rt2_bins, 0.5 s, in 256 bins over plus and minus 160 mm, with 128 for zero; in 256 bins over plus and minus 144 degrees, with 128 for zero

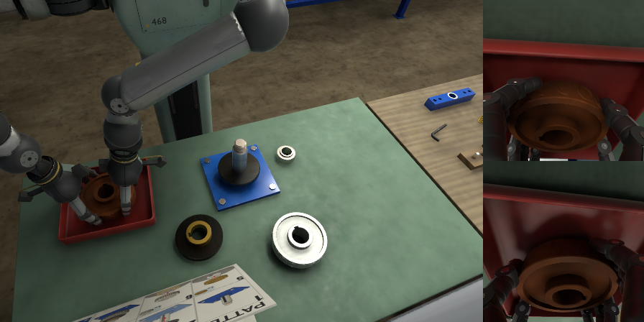R 374 -330 33, -3 24 -97, -99 -10 1, 103, tips 0 -59 145, 23 39 146, 0 62 146, -23 70 146. L 376 -248 33, -2 -23 -97, 99 -11 0, 97, tips 0 54 145, 23 -34 146, 0 -60 146, -23 -70 146. Base. Camera 855 -131 716, -56 24 -80, 35 94 4

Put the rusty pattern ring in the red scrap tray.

0 129 119 128 128 128 128 43 128 101 129 128 140 130 128 145 127 128 144 125 128 136 128 128 128 128 56 128 152 130 128 119 129 128 112 127 128 111 125 128 128 128
